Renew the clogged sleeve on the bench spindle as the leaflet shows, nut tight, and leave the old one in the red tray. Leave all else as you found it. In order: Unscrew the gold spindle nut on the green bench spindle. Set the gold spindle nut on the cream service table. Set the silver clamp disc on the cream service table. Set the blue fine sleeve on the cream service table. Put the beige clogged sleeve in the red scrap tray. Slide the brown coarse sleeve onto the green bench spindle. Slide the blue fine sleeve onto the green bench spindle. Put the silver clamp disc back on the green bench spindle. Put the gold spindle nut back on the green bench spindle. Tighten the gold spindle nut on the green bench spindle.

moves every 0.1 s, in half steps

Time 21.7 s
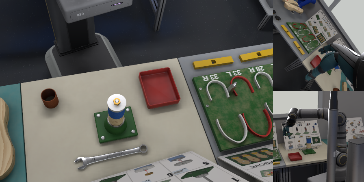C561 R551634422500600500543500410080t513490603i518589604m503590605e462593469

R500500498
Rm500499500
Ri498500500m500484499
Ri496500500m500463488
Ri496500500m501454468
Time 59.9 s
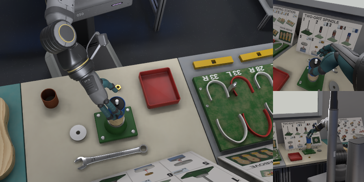C561 R502664329556582511519500402054t513506604i518573605m503573605e466614426

R500548500t500505500i500495500m500495500
R498528500t500505500i500495500m500495500
Rt500505500i500495500m500495500
Ri500495500m500495500
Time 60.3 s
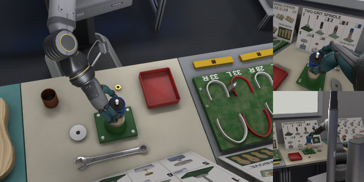C561 R502671329556582511519500402043t513512604i518567605m503567605e466615425

Rt500499500i500498500m500498500
Rt500505500i500498500
Rt500511499i500495499m500498499
Rt501515498i500492499m500497499
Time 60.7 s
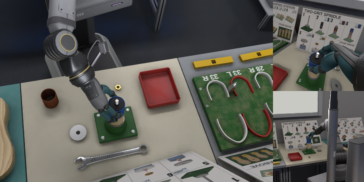C561 R502671329556582511519500402040t513513605i518565605m503566605e466615425

Rm500496499
Rt501514498i500491499m500494499
R500490500i499490499
R500470500
R500446500
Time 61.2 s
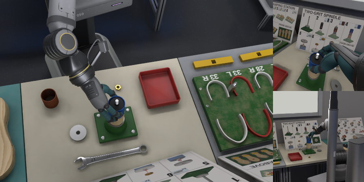C561 R502669329556582511519500402039t513513605i518565606m503566605e466614426

R500428500
R496422501
R491424506
R477436517
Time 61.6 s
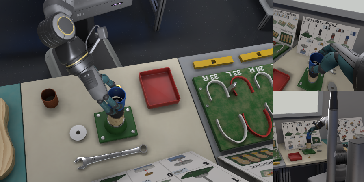C561 R502656329556582511518500402039t513513605i517565606m503566605e466612428

R458456532500498500500
R442482545
R434508553
R435536551502498500500
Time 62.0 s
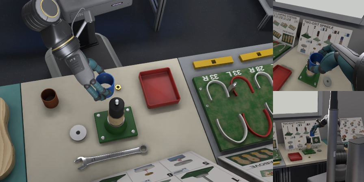C561 R493651336556582511519499402039t513513605i517565606m503566605e463606434

R446566542502496500500
R458594532
R469612525e489510488
R472618522500498502500e490516480
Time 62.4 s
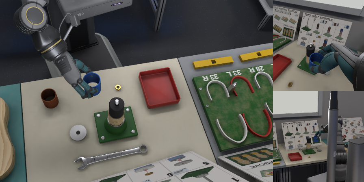C561 R484666343557582512521500402039t513513605i517565606m503566605e459605436

R472620522500496502500e488522474
R474612520
R477596517
R484576512
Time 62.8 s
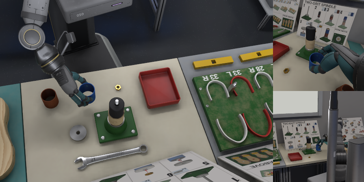C561 R480686346556582513522500403039t513513605i517565606m503566605e457609431

R491556508
R495540503
R498532500
R500524500
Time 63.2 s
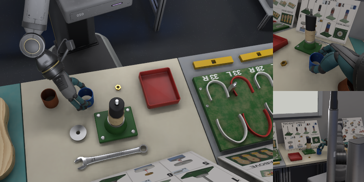C561 R478695347556582513522500403039t513513605i517565606m503566605e455612428

R500516500t500514497m501495499
hold
R500500500
hold
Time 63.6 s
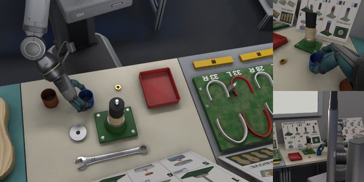C561 R478697347556582513522500403039t513513604i517565606m503566605e455612428

hold
hold
Rt500511499i500493499m500496500
R500500500t500504500i500497500m500498500
Rt500499500i500501500m500501500
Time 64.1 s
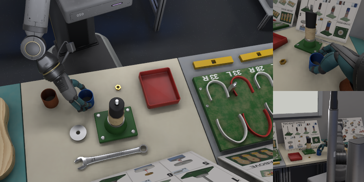C561 R479697347556582513522500403041t512512604i518565606m503566606e455612428

Rt500499500
Rt500499500i500502500m500502500
Rt500498500i500502500m500502500
Rt500495500i500506500m500505500
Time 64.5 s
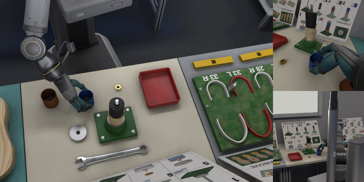C561 R479697348556582513522500403045t512510604i518568606m503568605e455612428

Rt500493500i500508500m500507500
hold
hold
R500496500i500502500m500502500
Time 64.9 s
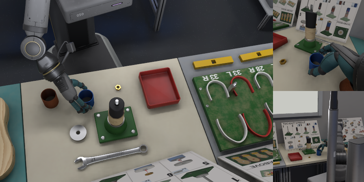C561 R479697348556582513522500403058t512504604i518575606m503575605e455612428

R500480500t501497500i500503500m500503500
R500458500
R505438495t500498500
R512424491
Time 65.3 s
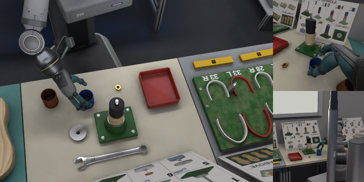C561 R479689347556582513522500403063t513501604i518577606m503577605e456610430

R524412478
R536400470500502500500
R549392461
R554388458500504498500
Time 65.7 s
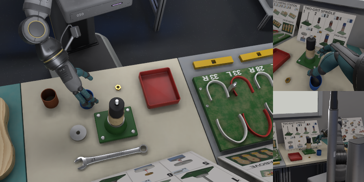C561 R486671342556582513522500402063t513501604i518577606m503577605e459607433

R556400455
R556416455
R561446452500502500500
R563476450498504500500
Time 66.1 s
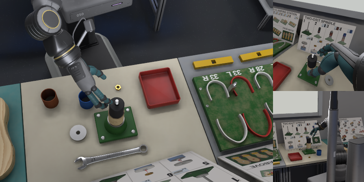C561 R496658334556582512520501402063t513501604i518577606m503577605e464608431

R552514458
R535542472
R515564486
R507574494t500503500m500498500
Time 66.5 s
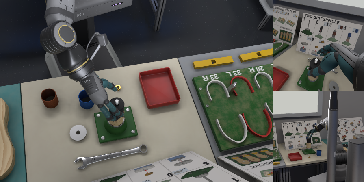C561 R502665329556582511519500402063t513501604i518577606m503577605e467614426

R500580500t500505500i500497500m500495500
R500582500t500505500
R498574500t500505500m500495500
R500564500t500505500i500497500m500495500
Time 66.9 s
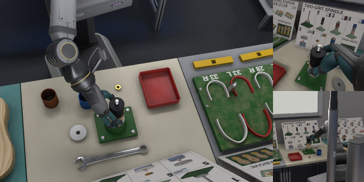C561 R502679329556582511519500402053t513507604i518575606m503572605e466617423

R500540500t500505500m500495500
Rt500505500i500497500m500495500
Rt500504500i500497500m500495500
Rt500504500m500495500
Rt500499500i500497500m500500499
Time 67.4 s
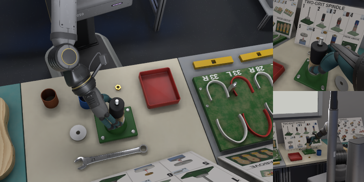C561 R502683329556582510519499402044t513511605i518571606m503566606e465618422

Ri500497500
Ri500496500
Ri500495499
Ri500495500
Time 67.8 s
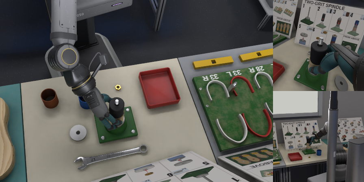C561 R502683329556582510519500402043t513510604i518566606m503567605e465618422

Ri500494500m500501501
Rt500505500i500498500m500499501
Rt500511499i500495499m500497500
Rt501516498i500492498m500495499
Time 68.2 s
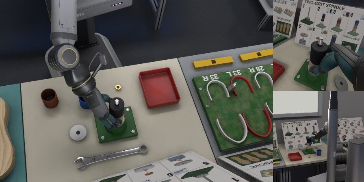C561 R502683329556582510519500402041t513512605i518564606m503566605e465618422

Rt501513498
Rt501514498i499489498m500495499
hold
hold
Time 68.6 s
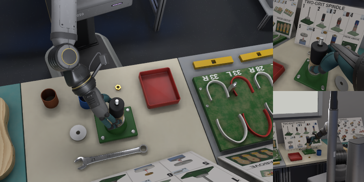C561 R502683329556582510519500402039t513513604i517564605m503565605e465618422

R498478500t501514498
R498454500
R498428500
R500418500
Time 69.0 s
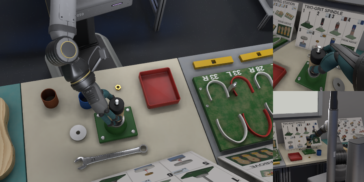C561 R502675329556582510519499402039t513513604i517564605m503565605e466616424

R500412500
R500412500
R500410500
R500410500
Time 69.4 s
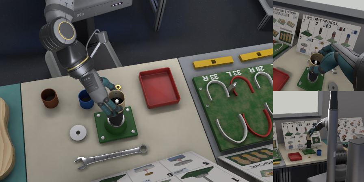C561 R502659329556582510519499402039t513513604i517563605m503565605e466613427

R508410507502496500500
R517412515502490500500
R533426528500486500500
R543444538500482500500
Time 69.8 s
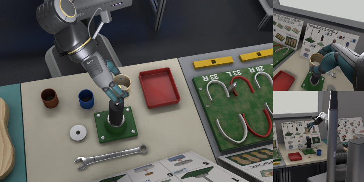C561 R505646331556582513523500403039t513513604i517563605m503565605e467612428

R556478549500480500500
R561512554500480500500
R563550556502478498500e518480527
R561576554502476498500
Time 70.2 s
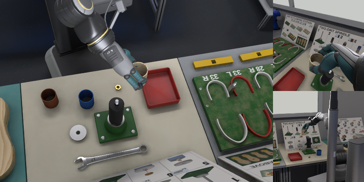C561 R516648342554582521537500407039t513513604i517563605m503565605e469608433

R560594552502474500500
R558600553500474500500
R561602554500474500500
R561602554500474500500
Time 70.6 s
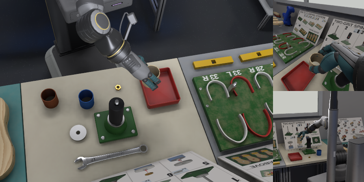C561 R527665352550582529551500414039t513513604i517563605m503565605e472608433

R558598553500476500500
R556592549500478500500
R543574540500482500500
R533556530500486502500
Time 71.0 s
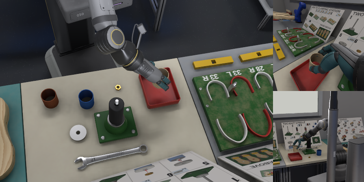C561 R536681360545582535562500421039t513513604i517563605m503565605e474611430

R518530517
R508512507500496500500
hold
hold
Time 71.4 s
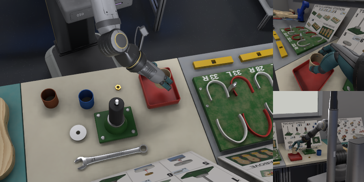C561 R538684362544582537564500423039t513513604i517563605m503565605e475612429

hold
Rt500514497i500490498
hold
hold
hold
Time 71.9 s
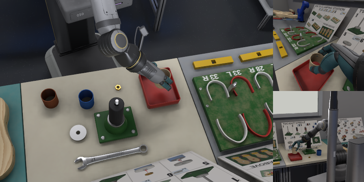C561 R538684362544582537564500423039t512513604i518563605m503565605e475612429

R498516498
R498534498
R498548500
R500550500
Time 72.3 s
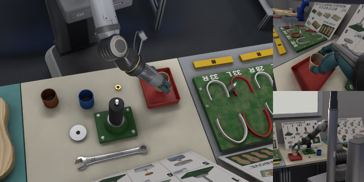C561 R538689362544582537564500423039t512513604i518563605m503565605e474614427

R500546500
R500536500
R498522500
hold
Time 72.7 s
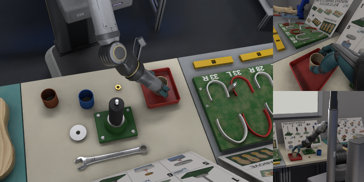C561 R538695362544582537564500423039t512513604i518563605m503565605e475617425

hold
R500498500
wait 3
Rt501507500i500495500m500498500
Rt501500500i500499500m500499500
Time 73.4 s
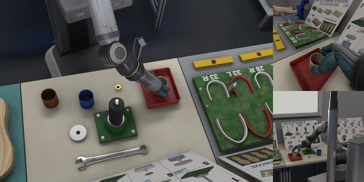C561 R538695362544582537564500423039t512512604i518563605m503565605e474617425

Rt500499500i500501500m500501500
Rt500499500i500502500m500502500
Rt500499500i500502500m500503500
Rt500498500i500503500m500503500
